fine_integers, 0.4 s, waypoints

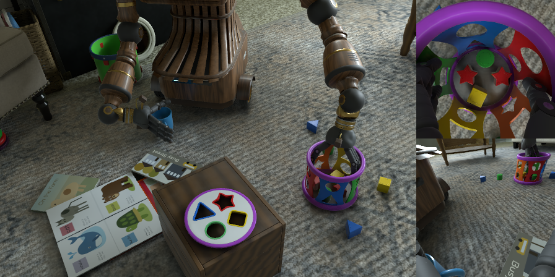R 360 -1 180, -36 90 -24, 93 37 0, 126, tips 0 -102 125, 23 103 129, 0 103 129, -23 103 129. L 448 581 123, 41 -11 -91, -25 -97 0, 126, tips 0 67 146, 23 -71 145, 0 -82 142, -23 -76 144. Camera 1370 489 1070, -70 -25 -67, -27 96 -8
35999,-106,18036,-10633,-15690,-8332,12610,0,-10221,12510,2303,10272,12861,0,10272,12862,-2303,10272,12862,44776,58086,12315,29885,-3840,6617,12610,0,6715,14611,2303,-7057,14503,0,-8248,14219,-2303,-7604,14422

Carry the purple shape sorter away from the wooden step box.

35999,-115,18064,-10680,-15635,-8443,12610,0,-10261,12470,2303,10264,12872,0,10264,12872,-2303,10264,12872,44121,55800,17352,29922,-3852,6633,12568,0,7837,14201,2303,-8218,14050,0,-8301,14193,-2303,-8655,13891
